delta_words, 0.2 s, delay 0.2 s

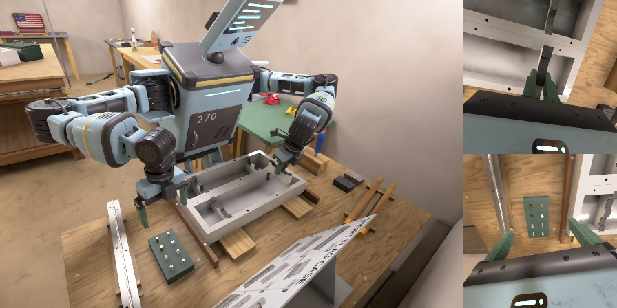R -152 485 446, 0 100 -1, 70 0 72, 110. L 219 520 709, -15 97 19, 81 1 59, 14. Base. Camera 643, 3 54 84, 100 -6 0

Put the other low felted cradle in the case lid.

R right 0 L right 1 down 6 tipaway 0 close 14 B500500500
